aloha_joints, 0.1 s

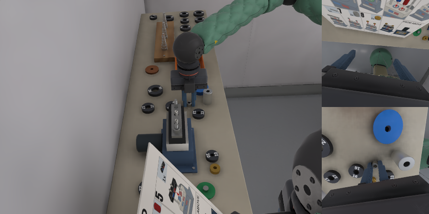R joints 106 55 -104 109 -81 86 -45, 737 -285 15, -1 0 -100, -99 -15 1, 17. L joints 120 61 -89 125 -63 103 -112, 553 263 233, 0 0 -100, 0 -100 0, 110. Torso joints 467. Camera 666 402 633, 18 -72 -67, -98 -17 -8
[2.090, 1.057, -1.553, 2.177, -1.091, 1.802, -1.963, 1.00, 1.855, 0.954, -1.813, 1.906, -1.420, 1.507, -0.793, 0.15, 0.467]

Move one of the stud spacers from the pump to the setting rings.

[2.090, 1.057, -1.553, 2.176, -1.091, 1.802, -1.963, 1.00, 1.855, 0.953, -1.813, 1.905, -1.419, 1.507, -0.793, 0.29, 0.467]
